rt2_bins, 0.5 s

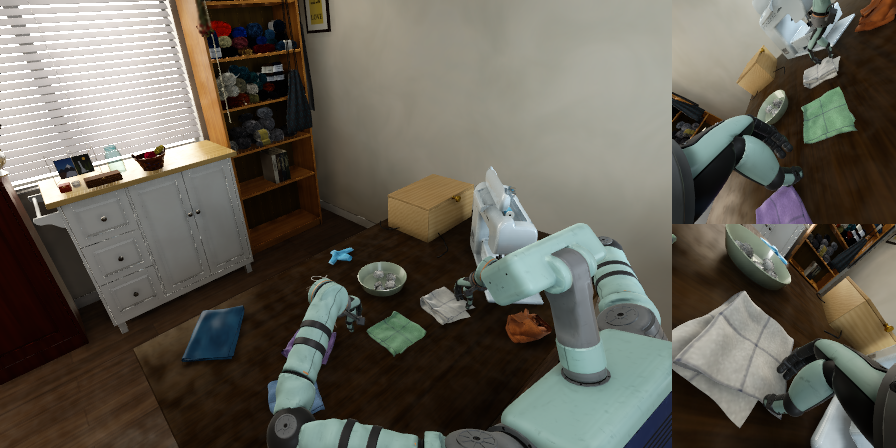R 589 -270 16, -1 1 -100, 97 -26 -1, 32, tips 12 17 104, 18 61 105, 4 62 105. L 620 139 133, 3 -4 -100, -57 82 -5, 23, tips 13 -22 104, 18 -57 105, 3 -57 105. Base. Camera -24 540 845, 76 -44 -47, -54 -84 -8

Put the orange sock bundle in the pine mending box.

0 128 128 124 128 128 128 154 128 128 128 128 128 128 128 128 128 128 128 128 128 128 128 183 128 128 128 128 128 128 128 128 128 128 128 128
